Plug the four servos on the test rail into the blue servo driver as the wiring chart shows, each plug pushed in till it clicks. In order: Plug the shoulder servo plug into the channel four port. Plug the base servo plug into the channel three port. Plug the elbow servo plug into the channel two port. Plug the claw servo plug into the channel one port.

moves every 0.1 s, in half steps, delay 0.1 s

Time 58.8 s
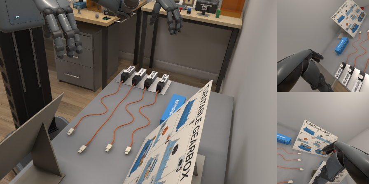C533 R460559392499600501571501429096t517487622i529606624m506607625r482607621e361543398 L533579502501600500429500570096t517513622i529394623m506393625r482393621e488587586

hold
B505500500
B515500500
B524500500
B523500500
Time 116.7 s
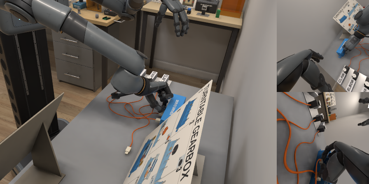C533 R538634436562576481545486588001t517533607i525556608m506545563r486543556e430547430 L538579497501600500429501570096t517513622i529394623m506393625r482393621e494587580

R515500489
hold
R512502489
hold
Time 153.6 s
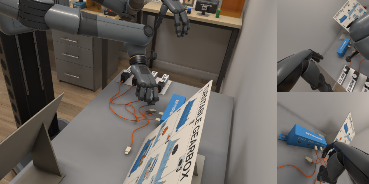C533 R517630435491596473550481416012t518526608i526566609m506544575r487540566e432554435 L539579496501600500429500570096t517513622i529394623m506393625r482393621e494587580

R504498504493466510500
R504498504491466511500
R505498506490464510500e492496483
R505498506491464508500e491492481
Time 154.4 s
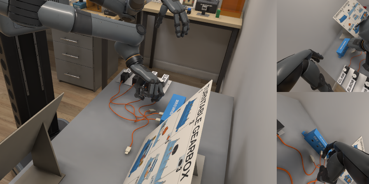C533 R520629437496590456588483456012t518526608i526566609m506544575r487540566e429550428 L539579496501600500429500570096t517513622i529394623m506393625r482393621e495588579

R504500504493466510500
R504498504493464507500
R503500503493464504500
R501502501493464504500
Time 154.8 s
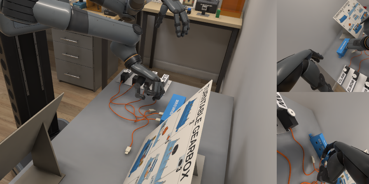C533 R521629438505587450598486486012t518526608i526566609m506544575r487540566e427547424 L539579496501600500429500570096t517513622i529394623m506393625r482393621e495588579

R501502501494464503500
R501504499497464500500
R501504499497464497500
R500504500497464497500
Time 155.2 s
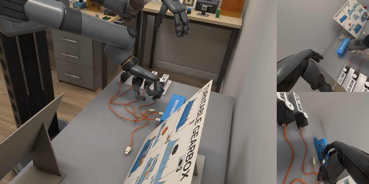C533 R522629438517585450598486510012t518526608i526566609m506544575r487540566e423545420 L539579496501600500429500570096t517513622i529394623m506393625r482393621e495588579

R500504500497464497500
R501504499499464496500
R501506499499462496500
R500506497497462497500
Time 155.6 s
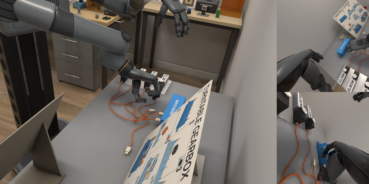C533 R523631438535583457590484541012t518526608i526566609m506544575r487540566e420543415 L539579496501600500429500570096t517513622i529394623m506393625r482393621e495588579

R500504497497464497500
R500504497497464497500
R502504496497464497500
R503504497499464496500
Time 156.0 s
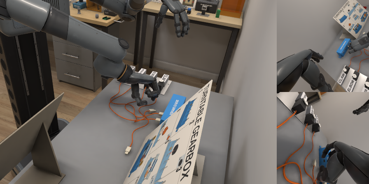C533 R523632437547581466575483564012t518526608i526566609m506544575r487540566e418540414 L539579496501600500429500570096t517513622i529394623m506393625r482393621e495588579

R503504497499462496500
R501506499497462497500
R501504499497464497500
R501504499497464497500
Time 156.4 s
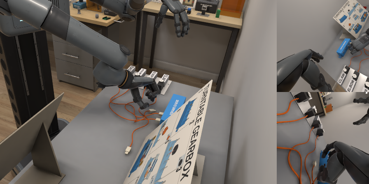C533 R524632438557579479554483583012t518526608i526566609m506544575r487540566e420539417 L539579496501600500429500570096t517513622i529394623m506393625r482393621e495588579

R502506496497464497500e515506516
R503506497497462497500
R504504496497464497500
R503506497497466497500
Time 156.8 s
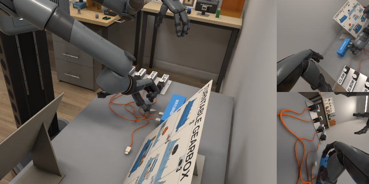C533 R525634437562578493531484594012t518526608i526566609m506544575r487540566e424542420 L539579496501600500429500570096t517513622i529394623m506393625r482393621e494587580

R503504497497474497500e515520519
R501502499499482499500
R501500499499490499500
R500500500500496500500
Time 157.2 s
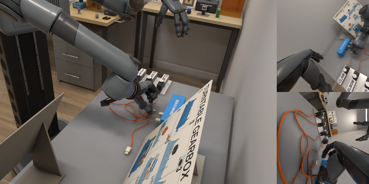C533 R525634437564577502516485597012t518526608i526566609m506544575r487540566e426545423 L539579497501600500429500570096t517513622i529394623m506393625r482393621e495587579

R500500500500498500500
R500500500500496500500
hold
hold
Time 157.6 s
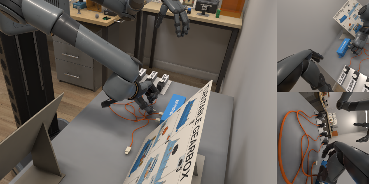C533 R525634437564577503514484598012t518526608i526566609m506544575r487540566e426546424 L539579496501600500429500570096t517513622i529394623m506393625r482393621e495587579

hold
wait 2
R500502500498498504500
R501504501497496511500
R501506501495494518500
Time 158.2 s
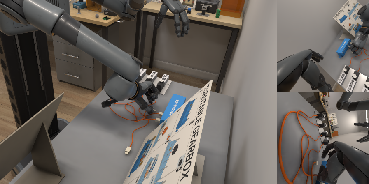C533 R525635437559580503513487598012t518526608i526566609m506544575r487540566e428546426 L539579496501600500429500570096t517513622i529394623m506393625r482393621e495587579

R501506501495492518500
R501508501495492515500
R501510501497494514500
R503508500497496511500
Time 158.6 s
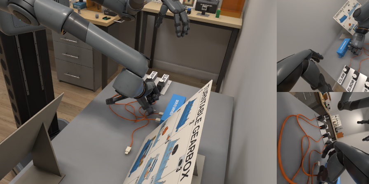C533 R525637438550586504509490599012t518526608i526566609m506544575r487540566e432550433 L539579496501600500429500570096t517513622i529394623m506393625r482393621e495587579

R500508500
R500510500
R500510500
R500508500
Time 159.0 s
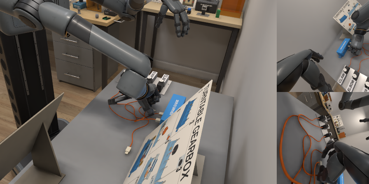C533 R525639438548588503509491599012t518526608i526566609m506544575r487540566e433554435 L539579496501600500429500570096t517513622i529394623m506393625r482393621e495587579

R500508500
R499508501
hold
hold
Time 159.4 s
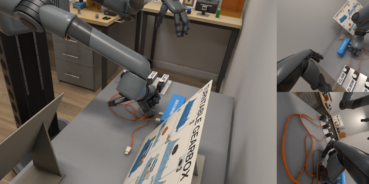C533 R525640438548587503509492599012t517526608i526566609m506544575r487540566e433555435 L539579496501600500429500570096t517513622i529394623m506393625r482393621e495587579

Rt499501500
hold
R501500499t500505500i500495500
hold
R503500500i499495500
Rt500502500i499495500
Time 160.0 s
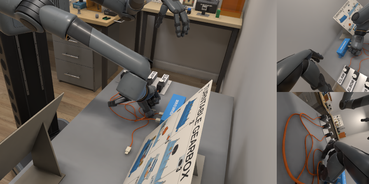C533 R526640438548587503509491599005t517531608i525561609m506544575r487540566e433556436 L539579496501600500429500570096t517513622i529394623m506393625r482393621e495587579

R500500500i500495500
Rt500502500i500494500
Rt500503498i499495497
Rt501512494i499487492m500500497r500500498
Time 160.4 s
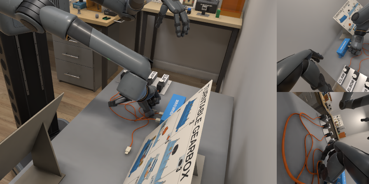C533 R526640438548587503509491599002t517531608i525557610m506544575r487540566e433556436 L539579496501600500429500570096t517513622i529394623m506393625r482393621e495587579

Rt503520490i499481487r500500497
Rt503521489i498480486m500500497r500500497
Rm500500497r500500497
Rt504521489m500500497r500500497
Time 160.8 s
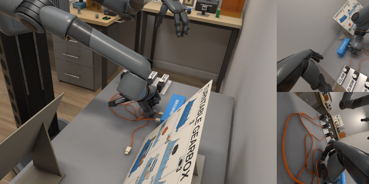C533 R526640438548587503509491599000t516533607i525555609m506544571r487540563e433556436 L539579496501600500429500570096t517513622i529394623m506393625r482393621e495587579

Rt505522488i499480485m500500497r500500497
Rm500500497r500500497
hold
Ri498479485m500500497r500501498
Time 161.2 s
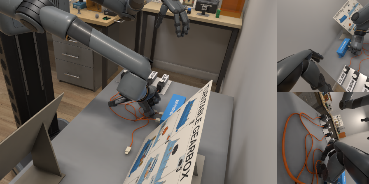C533 R526640438548587503509491599000t515533608i525555610m506544567r487540559e433556436 L539579496501600500429500570096t517513622i529394623m506393625r482393621e495587579

R501496501500502500500
R500486503500506497500
R497478506499512493500t505523487i498479484m500501498r500501498
R498472507499520490500
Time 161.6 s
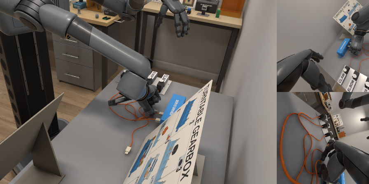C533 R526638438550587501512491599000t516533608i525555610m506544565r487541558e432549432 L539579496501600500429500570096t517513622i529394623m506393625r482393621e495587579

R500474508499526490500
R505480506498528489500
R508488506498528489500
R510494505498528489500
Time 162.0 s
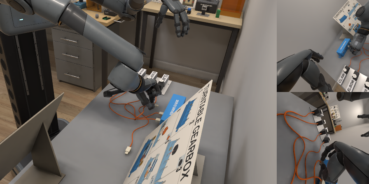C533 R527634439556582490530491595000t515533608i525555610m506545563r487542556e428538427 L539579496501600500429500570096t517513622i529394623m506393625r482393621e495587579

R513498502498528489500
R517502498499524490500
R520504495499516493500
R519504494499510496500
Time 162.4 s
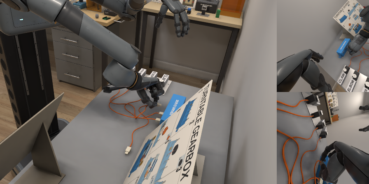C533 R530633439559578477547490588000t515533608i525555610m506545563r487542556e427539425 L539579496501600500429500570096t517513622i529394623m506393625r482393621e495587579

R511504498500506497500
hold
R501500499
hold
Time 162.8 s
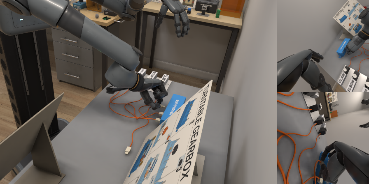C533 R532634438559577475550489586000t515533608i525555610m506545563r487542556e428541426 L539579496501600500429500570096t517513622i529394623m506393625r482393621e495587579

hold
hold
R507502499505500506500
R513502496510500510500
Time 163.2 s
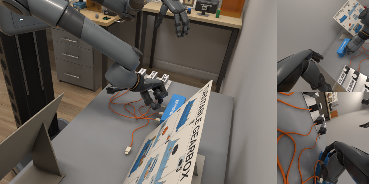C533 R533634438558578476550489586000t515533608i525555610m506545563r487542556e429541427 L539579496501600500429500570096t517513622i529394623m506393625r482393621e495587579

R513500496508500512500
R509500497505500509500
hold
hold
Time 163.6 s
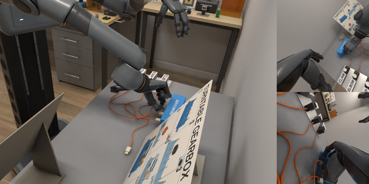C533 R535635437553582480551488585000t515533608i525555610m506545563r487542556e432542432 L539579497501600500429500570096t517513622i529394623m506393625r482393621e495587579

R499500499500500500500
hold
hold
R501500499
R503500497
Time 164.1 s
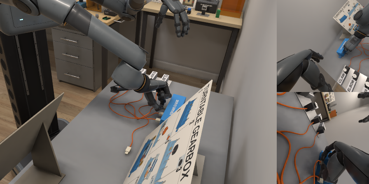C533 R535635437553582480551488585000t515533608i525555610m506545563r487542556e432542432 L539579496501600500429500570096t517513622i529394623m506393625r482393621e495587579

R503500497
R504500496
hold
hold
